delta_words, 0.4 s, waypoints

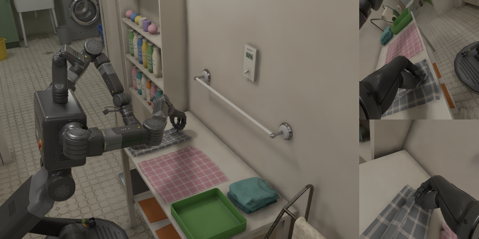R -43 1061 1737, -1 100 2, 77 -1 64, 0, tips 15 43 123, 22 56 126, 4 54 125, -12 49 122, -27 50 109. L -268 1062 1599, 0 100 0, -56 0 83, 0, tips 11 -52 119, 20 -45 123, 4 -59 128, -13 -48 122, -27 -50 109. Base. Camera 1841, -1 50 86, 100 2 0

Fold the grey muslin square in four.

R left 9 down 10 away 15t501511496i499491497m500497498r500501500l500500500 L left 9 down 11 away 14t508484491i500510495m501514493r500500500l500500500 B500500500
